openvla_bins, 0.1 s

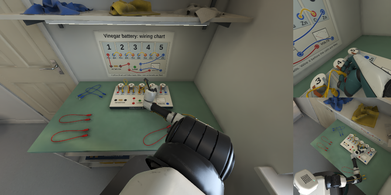R 26 -81 867, -41 -6 91, 86 -37 36, 2, tips 17 34 106, 19 57 108, 6 45 64, -10 43 57, -21 41 52. Base. Head -50 45. Camera 1484, 1 -70 -72

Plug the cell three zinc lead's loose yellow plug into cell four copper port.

128 127 127 128 128 128 0 128 128 128 128 128 128 128 128 128 128 128 128 128 128 128 128 128 128 128 128
